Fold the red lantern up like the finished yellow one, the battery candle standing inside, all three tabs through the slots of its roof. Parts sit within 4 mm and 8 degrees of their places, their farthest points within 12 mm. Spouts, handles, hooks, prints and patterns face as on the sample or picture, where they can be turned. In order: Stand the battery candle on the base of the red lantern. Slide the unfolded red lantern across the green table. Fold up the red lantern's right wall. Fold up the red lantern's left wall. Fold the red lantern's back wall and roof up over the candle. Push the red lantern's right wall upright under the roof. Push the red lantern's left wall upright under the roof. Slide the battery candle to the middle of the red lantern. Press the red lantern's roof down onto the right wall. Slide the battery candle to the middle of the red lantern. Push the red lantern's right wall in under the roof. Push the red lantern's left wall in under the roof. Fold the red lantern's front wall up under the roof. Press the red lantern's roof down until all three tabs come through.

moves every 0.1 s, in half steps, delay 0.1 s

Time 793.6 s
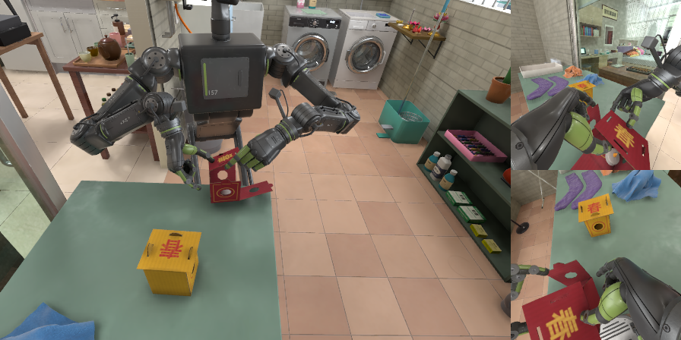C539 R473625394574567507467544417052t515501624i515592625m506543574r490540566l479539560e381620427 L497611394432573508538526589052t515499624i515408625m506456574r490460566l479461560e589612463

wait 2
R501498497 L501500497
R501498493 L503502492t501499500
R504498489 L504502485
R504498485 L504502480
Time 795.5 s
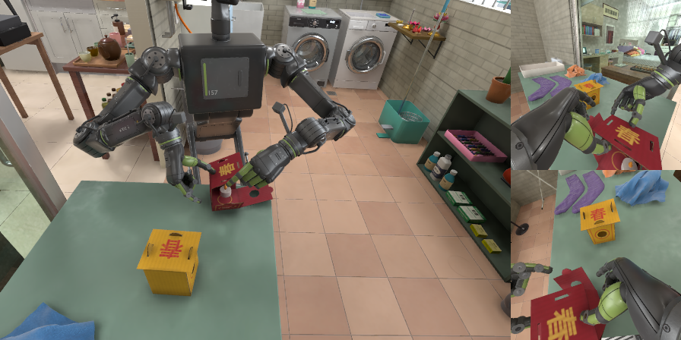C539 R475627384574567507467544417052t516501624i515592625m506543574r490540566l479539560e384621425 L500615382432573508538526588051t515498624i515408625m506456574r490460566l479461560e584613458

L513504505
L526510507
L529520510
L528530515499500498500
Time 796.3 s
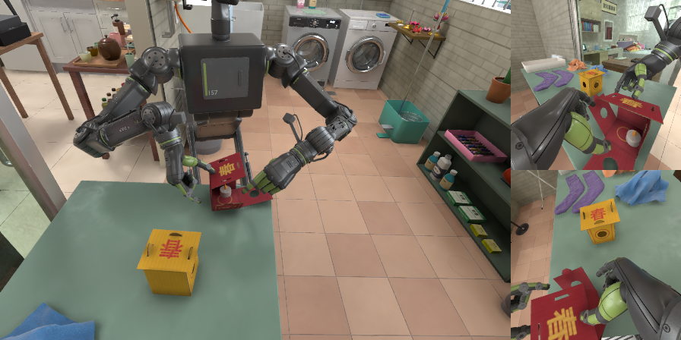C539 R475627384574567507467545417052t515501624i515592625m506543574r490540566l479539560e384621425 L511629390436577509542525587051t515498624i515408625m506456574r490460566l479461560e590618470

L487542564498506487500e520502537
L467536565497506490500e513502527
L458534563498504492500
L455532558499502494500
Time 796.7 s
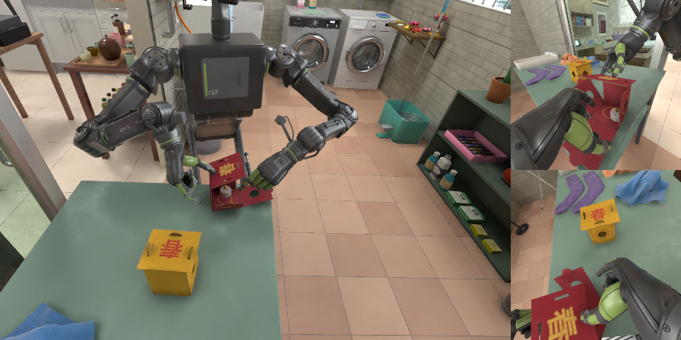C539 R475627384574567507468545417051t515501624i515592625m506543574r490540566l479539560e384621425 L506639404443582510547523585051t515498624i515408625m506456574r490460566l479461560e593619477

L460526546499502494500
L469520533
L485510519499502498500
hold
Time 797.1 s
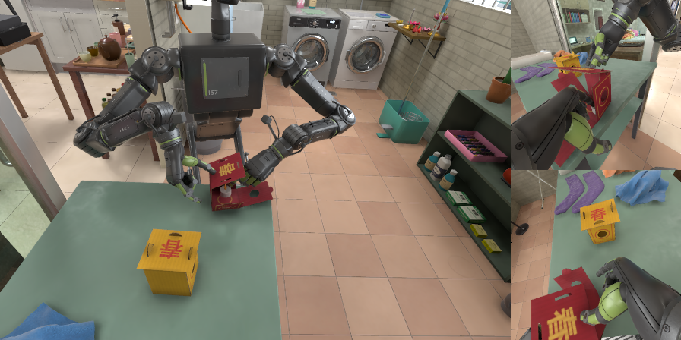C539 R475627384574567507467545417052t515501624i515592625m506543574r490540566l479539560e384621425 L499644411446583510549522585051t515498624i515408625m506456574r490460566l479461560e592622479

Rt499501501 L501498502
hold
hold
L496504502
R501500502t499501500 L494510501
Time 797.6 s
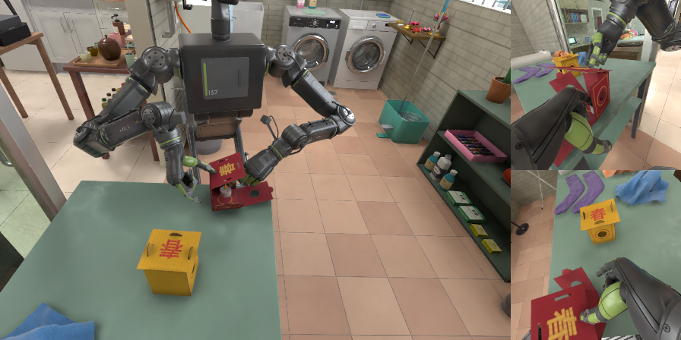C539 R475627384574567507468545417051t515501625i515592625m506543574r490540566l479539560e384621425 L499644411446583510549522584051t515498624i515408625m506456574r490460566l479461560e592622479

L496510502
L501506502
R502500504t499501499 L502502499
L500500496
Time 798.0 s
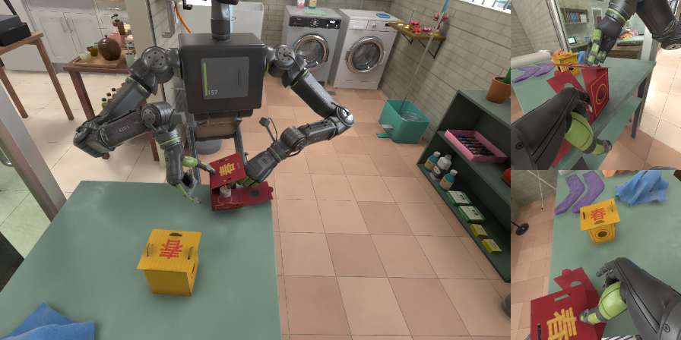C539 R475627384574567507468545417052t515501625i515592625m506543574r490540566l479539560e384621425 L498646411446583510549522584051t515498624i515408625m506456574r490460566l479461560e591623479

L500500491
L500500487
L499500485
Rt498502500 L499500485
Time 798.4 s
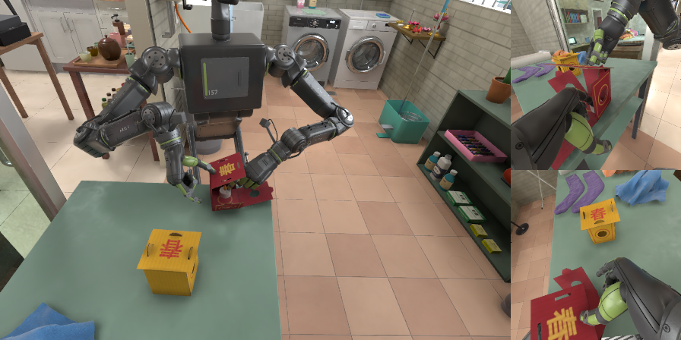C539 R475627384574567507468545417052t515501624i515592625m506543574r490540566l479539560e384621425 L498646409446583510549522584051t515498624i515408625m506456574r490460566l479461560e590623477

L500500487
L501500488
L499500494
L498500496
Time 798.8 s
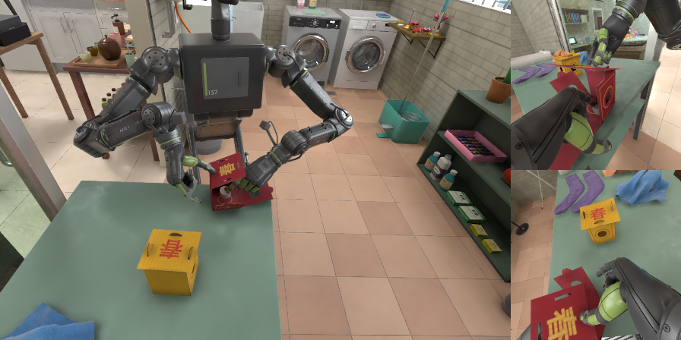C539 R475627384574567507468545417052t515501624i515592625m506543574r490540566l479539560e384621425 L498646406446583510549522584051t515498624i515408625m506456574r490460566l479461560e589623475

L499500498i499500500
hold
Rt498502501
hold
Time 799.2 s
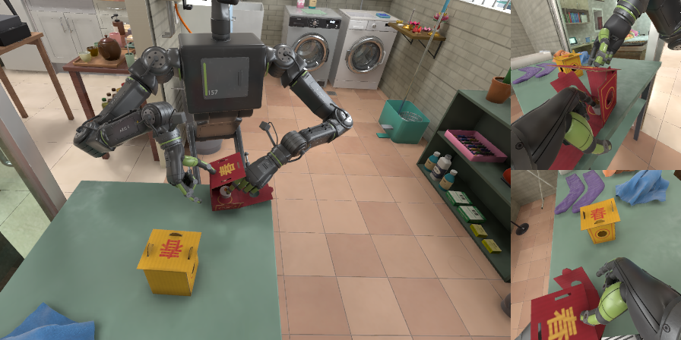C539 R475627384574567507468545417052t515501624i515592625m506543574r490540566l479539560e384621425 L498646405446583510549522584051t515498624i515408625m506456574r490460566l479461560e589623475

hold
L500496504
R501500502 L501492506
L504488509
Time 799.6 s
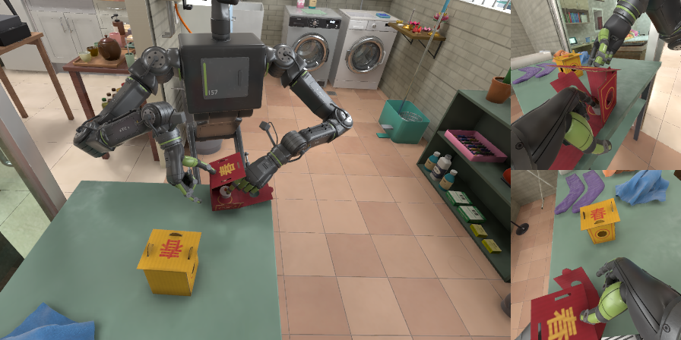C539 R475627384574567507468545417052t515501625i515592625m506543574r490540566l479539560e384621425 L498645406446583510549522584051t515498624i515408625m506456574r490460566l479461560e589623475

L505486511
L503488516
L500492522i501500500
Rt498503499 L495498522
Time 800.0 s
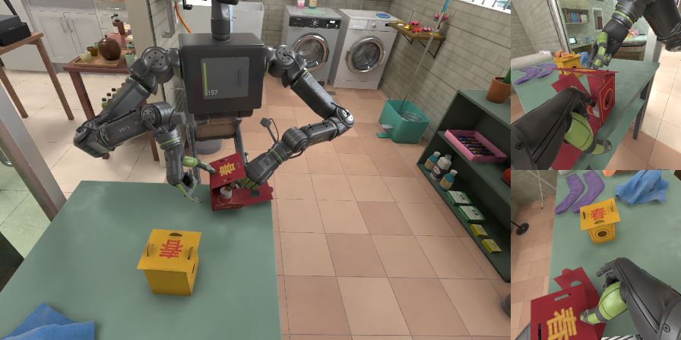C539 R475627384574567507468545417052t515501625i515592625m506543574r490540566l479539560e384621425 L499643408446584510549522584051t515498624i514408625m506456574r490460566l479461560e591622477

L489500519
L485500514
L486502507
L492502502
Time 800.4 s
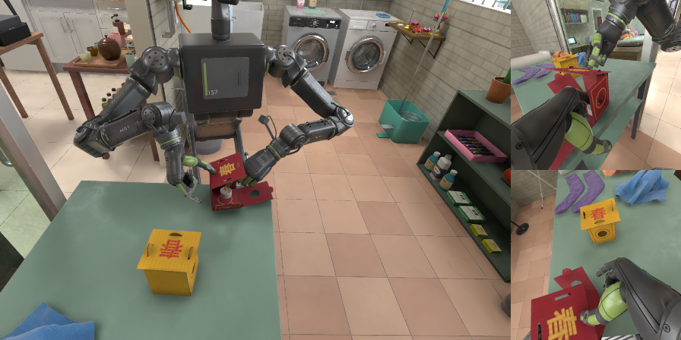C539 R475627384574567507468545417052t515501624i515592625m506543574r490540566l479539560e384621425 L497644411446584510549522584051t515498624i515408625m506456574r490460566l479461560e590623477

hold
L499498503
hold
Rt497503501 L501498502500502500500
L503502501500510500500
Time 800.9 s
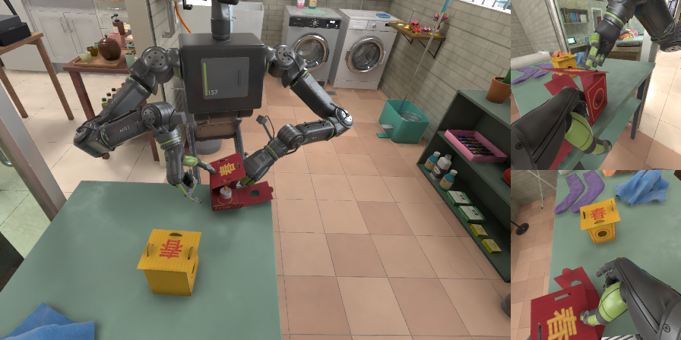C539 R475627384574567507468545417052t515501624i515592625m506543574r490540566l479539560e384621425 L496644411446583510550522584051t515498624i515408625m506456574r490460566l479461560e590624477

L505506502500516500500
L504508500500512500500
L503506501
L500502500500502500500
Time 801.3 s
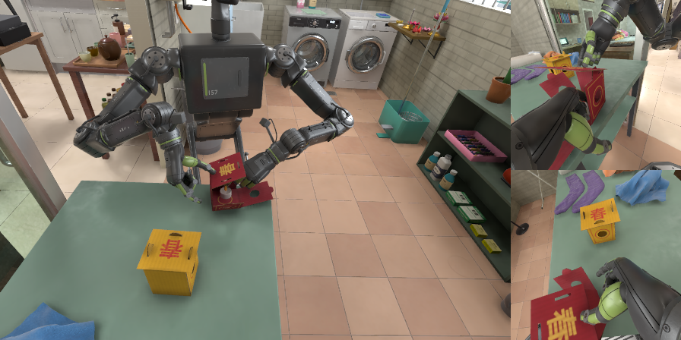C539 R475627384574567507468545417052t515501625i515592625m506543574r490540566l479539560e384621425 L497646411447583515556521580051t515498624i515408625m506456574r490460566l479461560e590623476

L499500498
L499500494
L500500491i499500500
L500500491
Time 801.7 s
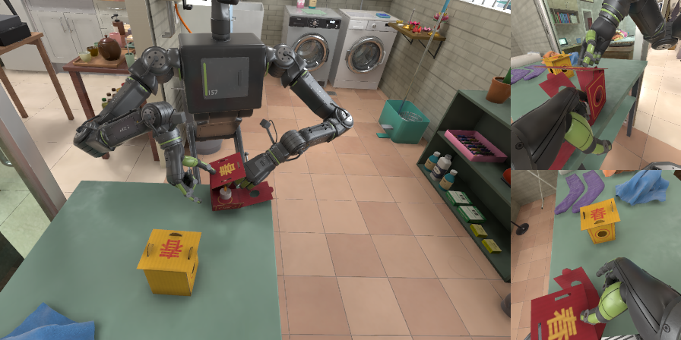C539 R475627384574567507468545417051t515501625i515592625m506543574r490540566l479539560e384621425 L496646410447583515557521580051t515498624i516407625m506456574r490460566l479461560e589623475

L499498494
L500498496i499501500
hold
L501500502
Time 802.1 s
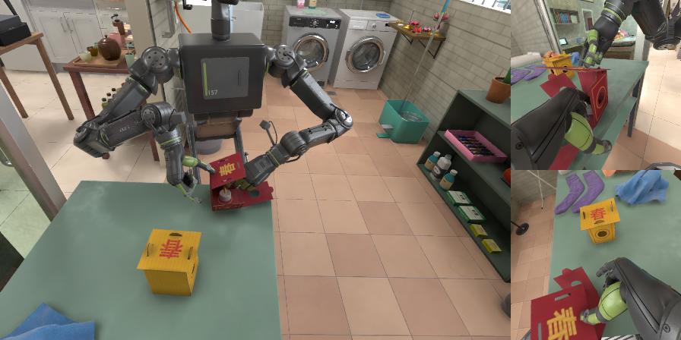C539 R475627384574567507468545417051t515501625i515592625m506543574r490540566l479539560e384621425 L496646409447583515557522580051t515498624i515407625m506456574r490460566l479461560e589623474

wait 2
Rt498502499 L499500498
L500500496
L501500493
L500500491
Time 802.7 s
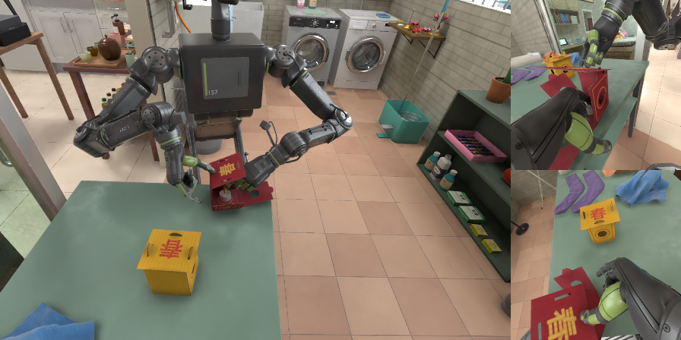C539 R475627384574567507468545417051t515501624i515592625m506543574r490540566l479539560e384621425 L496646408447583515557522580051t515498624i515408625m506456574r490460566l479461560e588623473

L499500494
L498500496
L499500498i499501501
Rt498502501
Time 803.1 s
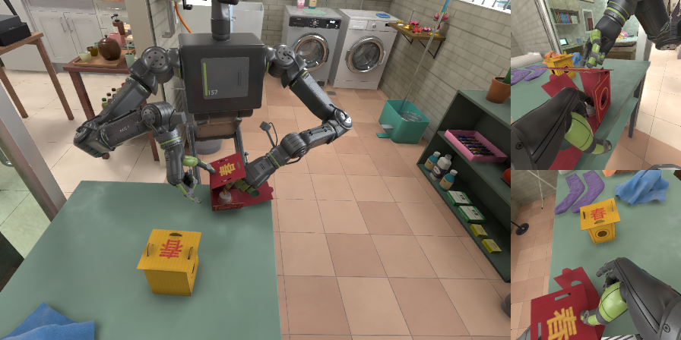C539 R475627384574567507468545417051t515502624i515592625m506543574r490540566l479539560e384621425 L496646406447583515556522580051t515498624i515408625m506456574r490460566l479461560e588623472

hold
Rt499501501
L501500502
L501496502i499500499
L501490502
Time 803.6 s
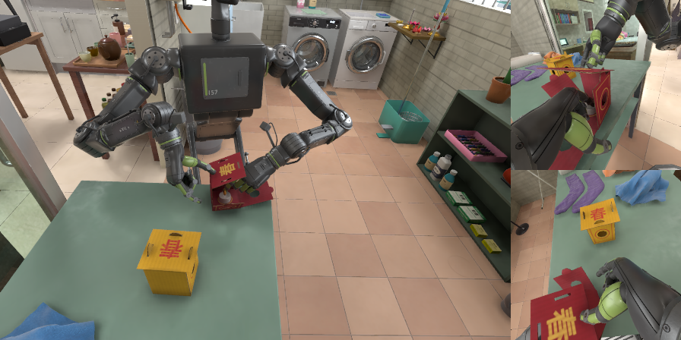C539 R475627384574567507468545417052t515501625i515592625m506543574r490540566l479539560e384621425 L496646406447583515557522580051t515498624i515408626m506456574r490460566l479461560e588623472

L505478506i499500499
Rt499502500 L510470511t500506500i500493500
L510474511497500504500t500507500i501493500
L512482510494500505500i501494500
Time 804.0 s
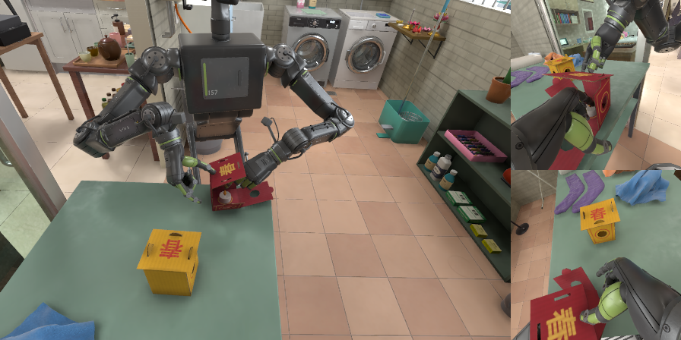C539 R475627384574567507468545417052t515501625i515592625m506543574r490540566l479539560e384621425 L498641408446583515556522579059t515503624i514402625m506456574r490460566l479461560e590621473

Rt499502500 L516484510491500509500
Rt500501500 L519482511490502512500
L521484510489502514500
L521486507489502514500
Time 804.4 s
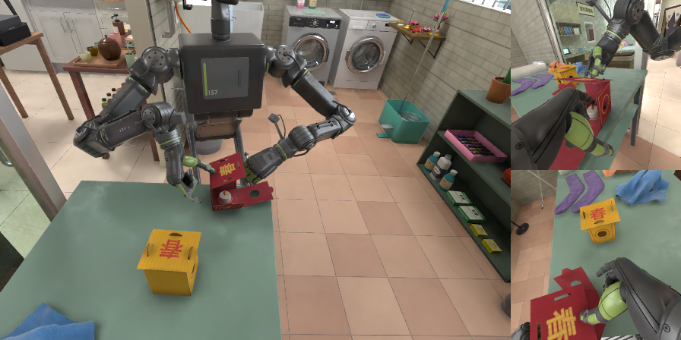C539 R475627384574567507468545417052t516501624i515592625m506543574r490540566l479539560e384621425 L501637410440579509555533577062t515505624i515400625m506456574r490460566l479461560e593621480

L521488503488502512500
L519490497486502513500e506504522
Rt500502500 L513492491487502515500e498512514
L506494486489502514500
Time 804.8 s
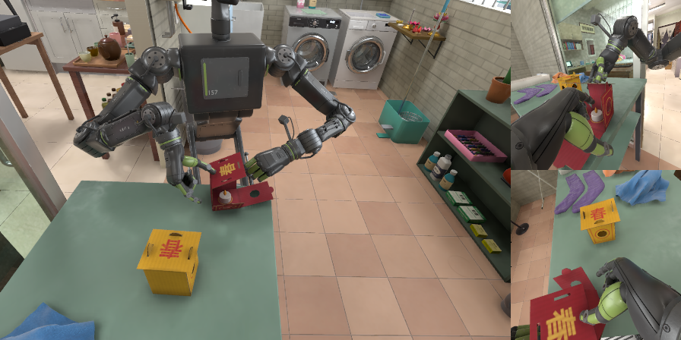C539 R475627384574567507468545417052t516501624i515592625m506543574r490540566l479539560e384621425 L505635408432573503552546572062t515505624i515400625m506456574r490460566l479461560e594623485

L498500483488502512500
L490502480488500512500
L484504481490500512500
L480504483493500508500
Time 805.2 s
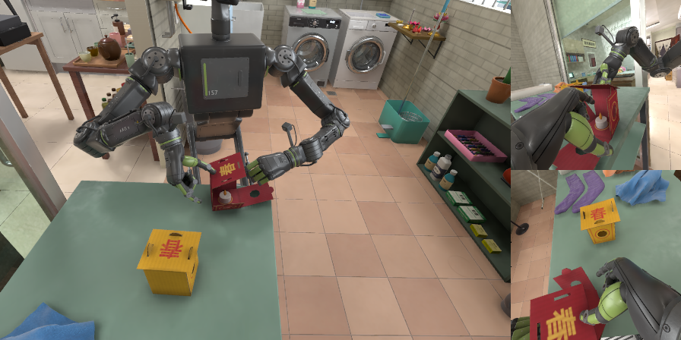C539 R475627384574567507468545417052t516501624i515592625m506543574r490540566l479539560e384621425 L503635404425567498548556567062t515505624i515400625m506456574r490460566l479461560e589630484

L480504483494500505500
L479504484492500506500
L480504486495502507500
L478504486496502506500
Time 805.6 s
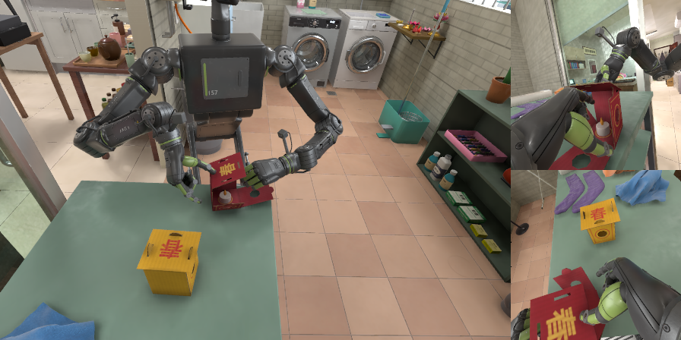C539 R475627384574567507468545417052t516501624i515592625m506543574r490540566l479539560e384621425 L498637400422563496546561564062t515505624i515400625m506456574r490460566l479461560e583634481

L478504486495500504500
L479504488495500504500
L479502488495500504500
L479502488495500503500
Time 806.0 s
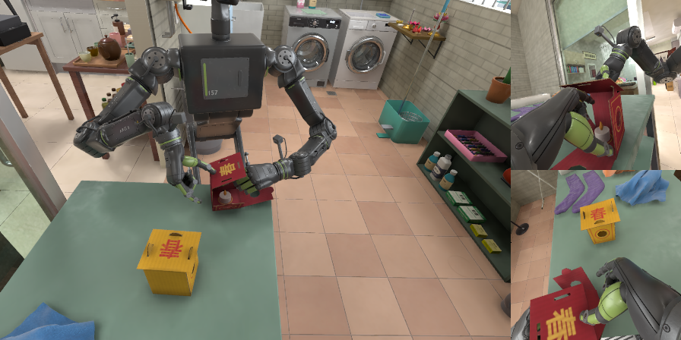C539 R475627384574567507468545417052t516501624i515592625m506543574r490540566l479539560e384621425 L493638397420560494544565562062t515505624i515400625m506456574r490460566l479461560e577638479

L482502491496500502500
L488502493
L494500496499500503500
hold
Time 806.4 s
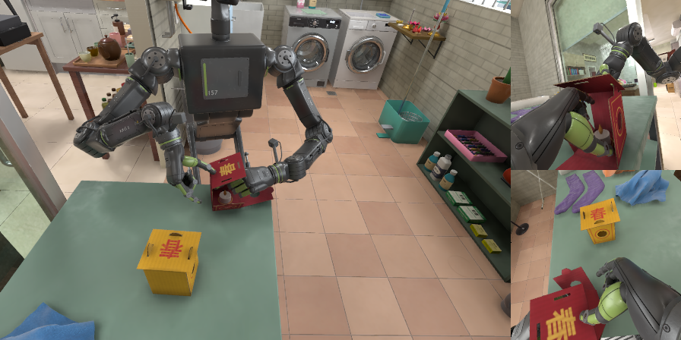C539 R475627384574567507468545417052t516501624i515592625m506543574r490540566l479539560e384621425 L490638394419558493543567561062t515505624i515400625m506456574r490460566l479461560e574639477

hold
hold
L499500503
L497504504499500498500
R501496502 L497508504
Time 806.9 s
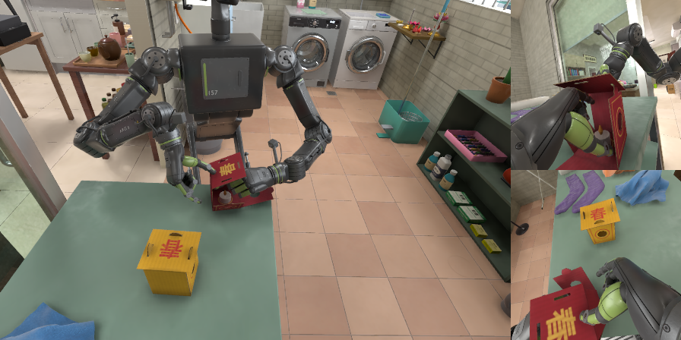C539 R475627384574567507468545417052t516501624i515592625m506543574r490540566l479539560e384621425 L490639395419558493543567561062t515505624i515400625m506456574r490460566l479461560e574639477

L499510503
R501496502 Lt499501500
R501496502t499499500
R509494505 Lt497504499
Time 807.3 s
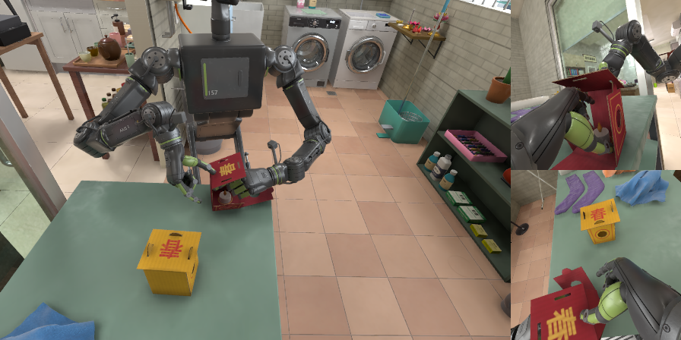C539 R475627384574567507467544417050t516503624i515592625m506543574r490540566l479539560e385621425 L490640395419559493543567561059t517502625i515400625m506456574r490460566l479461560e574640477

R519490506 Lt496505499
R523488506 Lt496506499
R521490506 L499504503t495506499
R513496505 Lt495507498
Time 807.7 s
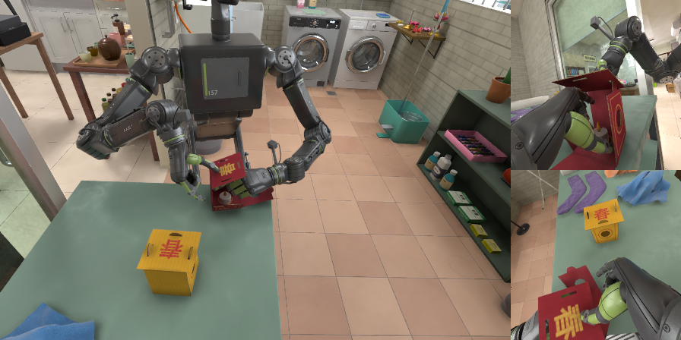C539 R479625385574567507467544417051t515501624i515592625m506543574r490540566l479539560e389621422 L490640395419559493543566561059t517502626i515400625m506456574r490460566l479461560e574640477

Lt495508497
R501500502 Lt494509497
Lt494509497
Lt494509497
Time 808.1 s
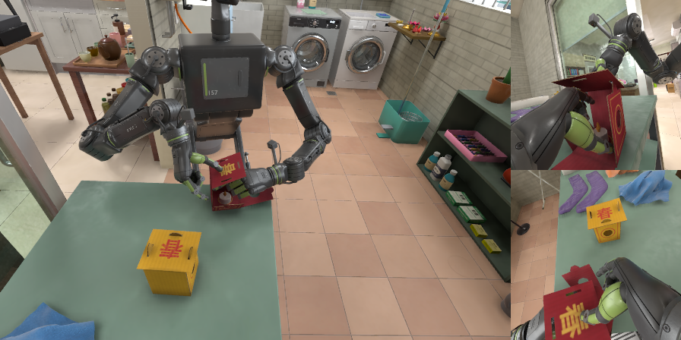C539 R480625385574567507468545417052t515501624i515592625m506543574r490540566l479539560e390622422 L490640395419559493543566561060t517503625i515401625m506456574r490460566l479461560e574640477

hold
Lt493510497
L498506501501500497500
L498506501500500496500
L496506502499500494500t493510497
R498498501 L496508502500500491500t493510497e512486492
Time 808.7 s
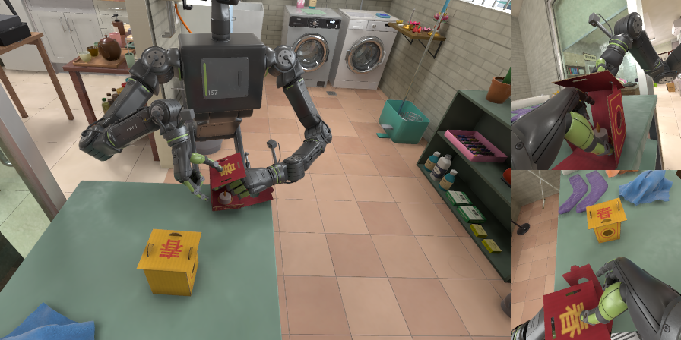C539 R480625385574567507468545417052t515501624i515592625m506543574r490540566l479539560e390622422 L490640394420560493544566562060t516504625i515401626m506456574r490460566l479461560e574639476

R496498500 L496508502500500491500t493510497
R496500500 L496510502501502493500
R496500500 L497510504501502493500t493511496
L497510504501500493500
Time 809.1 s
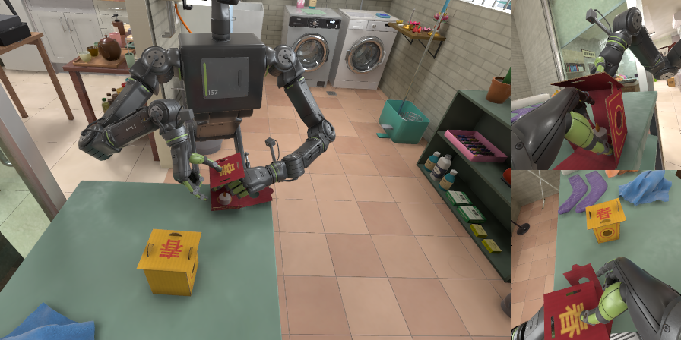C539 R479626385574567507468544417052t515501624i515592625m506543574r490540566l479539560e389621422 L489640394423564494547563562060t515504625i515401626m506456574r490460566l479461560e577636474

R498498501 Li501499500
Lt494512496
Lt494512496i501498500
hold
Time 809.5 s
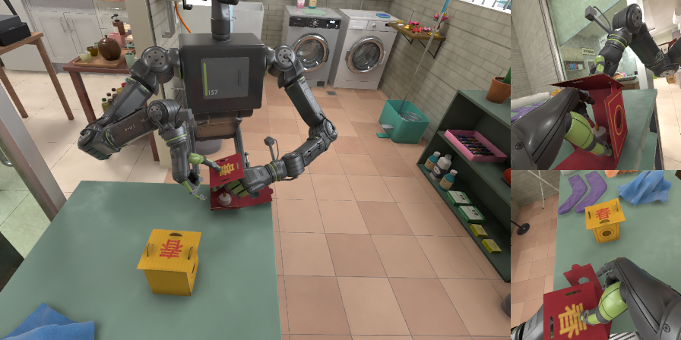C539 R479626385574567507467544417052t515501624i515592625m506543574r490540566l479539560e388621422 L489640394425565493548561563061t515505625i515402626m506456574r490460566l479461560e577635474

hold
Lt494512496
Lt498500500i500501500r500500499l500500499
L500504504498502505500t500492501i500506501m500500498r500500497l501500498
L503498505497502513500t500485502i500513502m500500497l501500497
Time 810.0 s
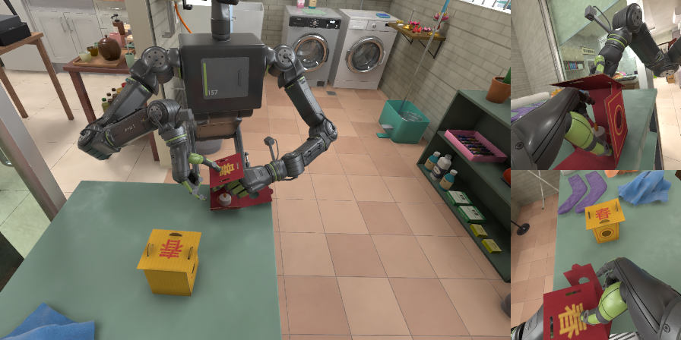C539 R479626385574567507467544417052t515501624i515592625m506543574r490540566l479539560e388621422 L489640394425565494548561563060t515504625i515402626m506456574r490460566l478461560e577636474

L504492503t500503499i500497499m500500501r500500501l501500500
L508488503l500500501
L522486505
L536488505l500500501
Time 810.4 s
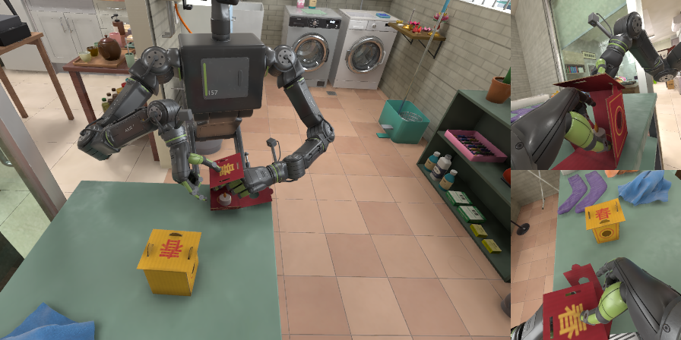C539 R479626384574567507467544417052t515501624i515592625m506543574r490540566l479539560e388621422 L491638395421561494545564562059t515503625i515402626m506457574r490460566l479461559e577637476

L545486509498502496500
L550484516498504492500
L562478523495506485500
L575470530495510480500e555452517
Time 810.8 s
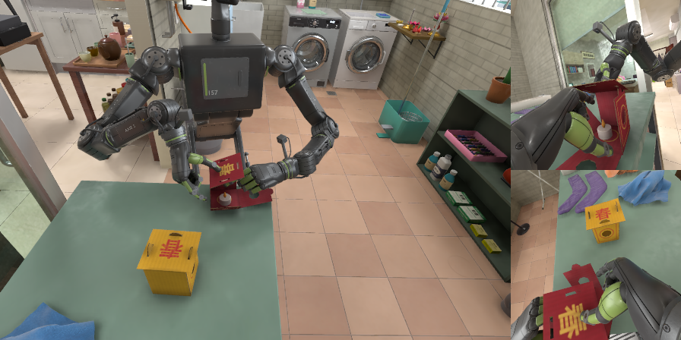C539 R479626384574567507467544417052t515501624i515592625m506543574r490540566l479539560e388621422 L501636397424565494549563560062t515506624i515401625m506456574r490460566l479461560e584633480

L577460534492512475500
L569452535492514470500
L549448532492516470500
L529446528491516469500
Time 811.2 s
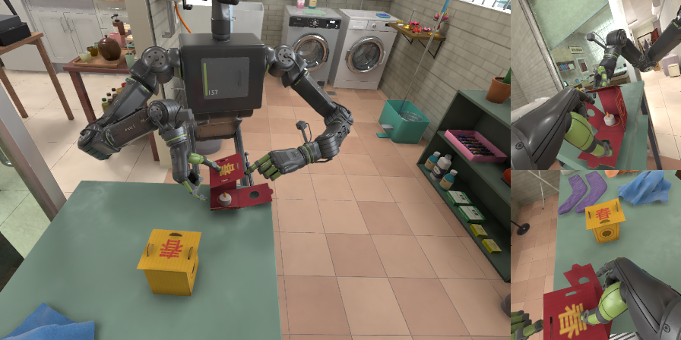C539 R479626385574567507467544417052t515501624i515592625m506543574r490540566l479539560e388621422 L518627404438578496566555551062t515506624i515401625m506456574r490460566l479461560e595620482

L507446523491516469500
L486446518491516469500
L470452512491516469500
L458456510491514469500
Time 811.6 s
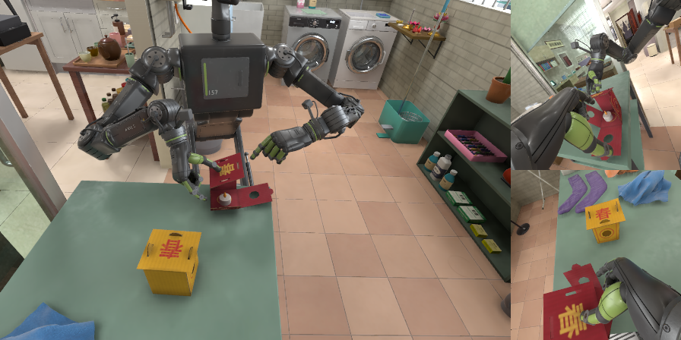C539 R479626385574567507467544417052t515501624i515592625m506543574r490540566l479539560e388621422 L519616409458591497583540539062t515506624i515401625m506456574r490460566l479461560e597609474

L447462506491514469500
L441470502491514469500
Rt500501500 L437478500491514469500
L435484499491516469500
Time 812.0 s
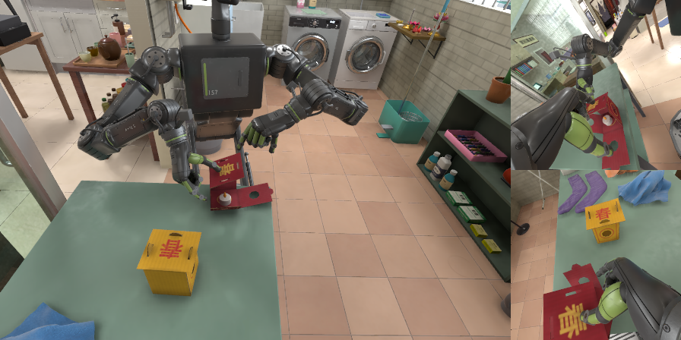C539 R479626385574567507467544417052t515501624i515592625m506543574r490540566l479539560e388621422 L508609409481598494594520528062t515506624i515401625m506456574r490460566l479461560e590600458

L434496497491516469500
L437506495491514469500e442456437
L454512496492512475500
L470514497494508483500
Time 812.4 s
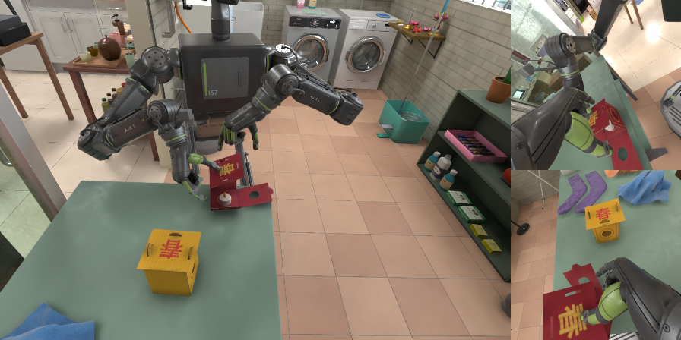C539 R479626384574567507467544417052t515501624i515592625m506543574r490540566l479539560e388621422 L495609407504599489599498517062t515506624i515401625m506456574r490460566l479461560e577591444

L485508501496504491500
L496500502
hold
hold
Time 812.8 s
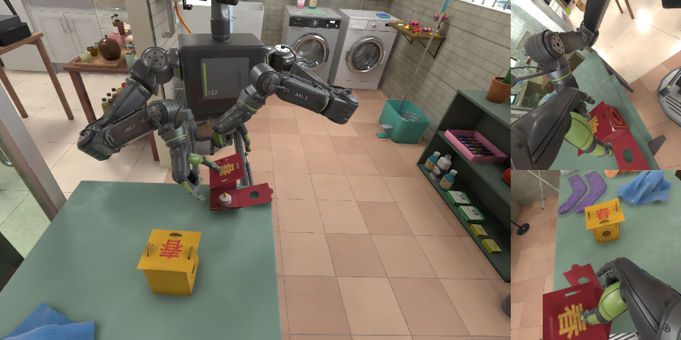C539 R479626384574567507467544417051t515501624i515592625m506543574r490540566l479539560e388621422 L492611407510599486599492514062t515506624i515401625m506456574r490460566l479461560e575590442

hold
Lt500502500i500498500
Lt500504500i500496499
Lt500505499i500495498
Lt500504499i500496499
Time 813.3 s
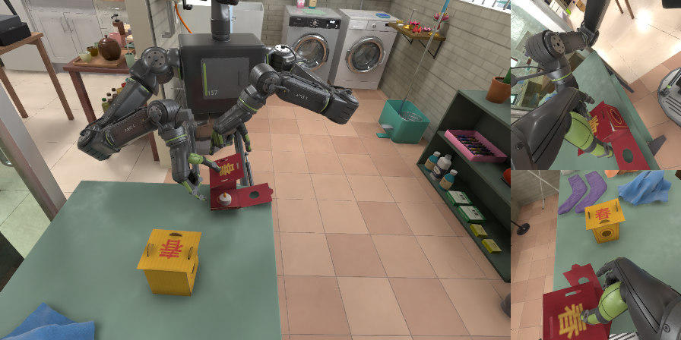C539 R479626384574567507468544417051t515502624i515592625m506543574r490540566l479539560e388621422 L492611407510599486599492514067t515509624i515398625m506456574r490460566l479461560e575590442

hold
hold
Rt500499500
hold
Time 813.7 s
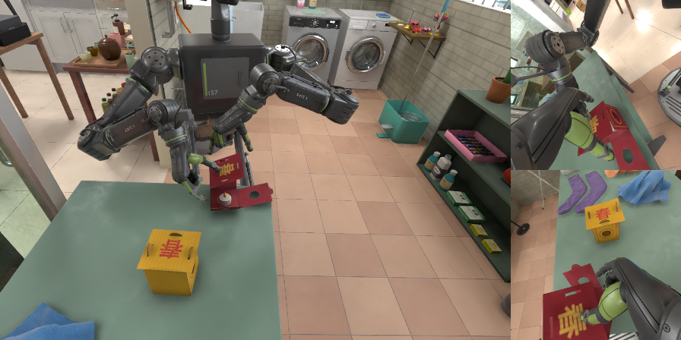C539 R479626384574567507467544417051t515501624i515592625m506543574r490540566l479539560e388621422 L492611407510599486599492514072t515512623i515394624m506456574r490460566l479461560e575590442

hold
hold
hold
Rt500501500
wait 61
L501502502t500494501i500506501
L503506501t500491502i500510502
L503508501t500491501i500510501
L501508502t500494500i500507500
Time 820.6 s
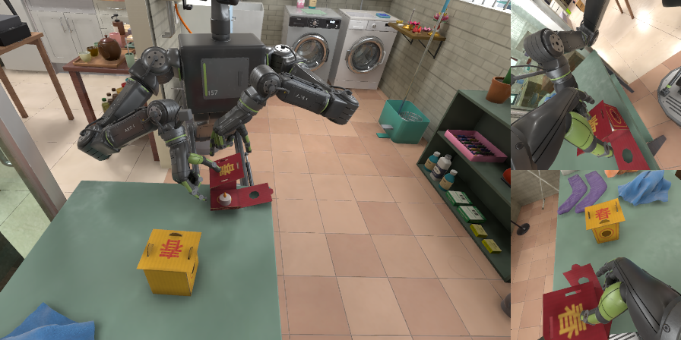C539 R479626384574567507467544417051t515501624i515592625m506543574r490540566l479539560e388621422 L492613407510599486599492514059t515504625i515403625m506456574r490460566l479461560e575591442

L502510504t500496500i500505500
L502512504t500496500
L501512502t500496501i500505501r500500499
L501510502t500490501i500511501m500500497r500500498l500499498
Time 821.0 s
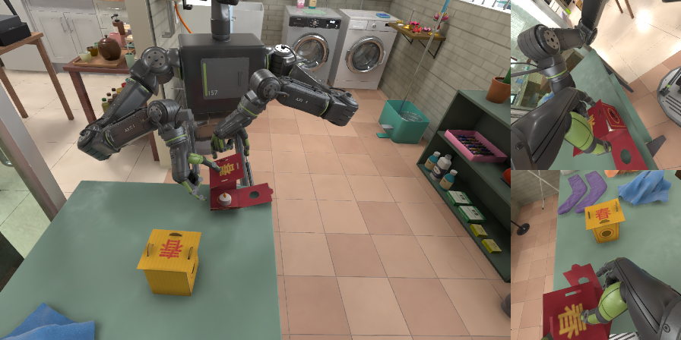C539 R479626384574567507467544417051t515501624i515592625m506543574r490540566l479539560e388621422 L492615407510599486599492514051t515499625i515409625m506456574r490460566l479461560e575593443

L501508502t500498500i500503500m500500499r500500499l500500499
L501506502t500494500i500506500m500500498r500500499l500500499
L501504502t500504499i500493499m500500502r500500501l500500501
hold
